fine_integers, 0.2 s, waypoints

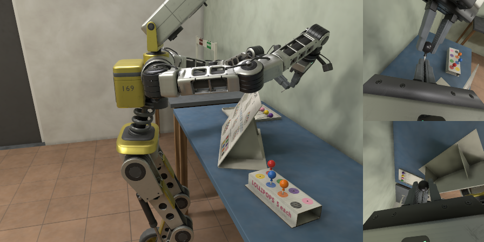R 572 -85 321, -6 50 -87, -68 -65 -33, 25. L 555 -51 298, 45 -74 -51, -87 -49 -7, 2. Base. Camera 98 -1196 610, 3 93 -36, 100 -4 -2
57249,-8494,32050,-24813,9576,3285,2502,55532,-5136,29766,20391,-12478,12201,235,0,0,0

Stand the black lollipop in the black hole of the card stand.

57249,-8515,32050,-24811,9555,3274,2195,55523,-5135,29787,20383,-12513,12250,35,-5,1,1
